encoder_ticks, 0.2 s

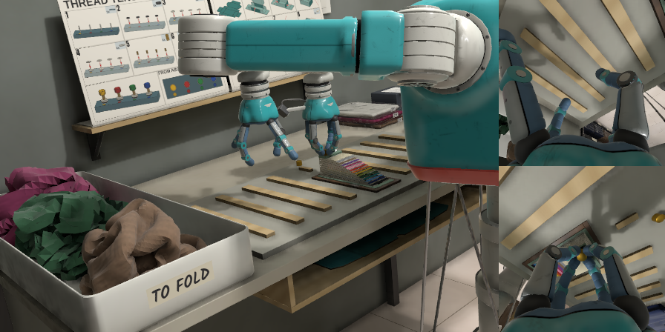R joints 73 26 -62 93 75 -98 167, 439 -49 83, 0 -1 -100, 0 -100 1, 11, tips 0 -12 122, 12 0 123, 0 12 123, -12 0 123. L joints 90 48 -83 100 -84 80 -33, 462 148 125, 0 -1 -100, -21 -98 1, 57, tips 0 35 124, 97 0 108, 0 -36 123, -95 0 110. Torso joints 415. Base. Camera -318 1101 456, 63 -73 -27, -77 -62 -13
2879,2340,1339,3104,2897,933,3953,11,0,-12,122,12,0,123,0,12,123,-12,0,123,3073,2596,1103,3184,1088,2953,1676,57,0,35,124,97,0,108,0,-36,123,-95,0,110,415,0,0,2048

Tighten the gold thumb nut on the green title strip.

2882,2341,1335,3104,2901,936,3892,12,0,-13,122,14,0,123,0,13,123,-13,0,123,3073,2597,1103,3185,1087,2953,1676,58,0,36,123,97,0,109,0,-36,123,-97,0,109,415,0,0,2048
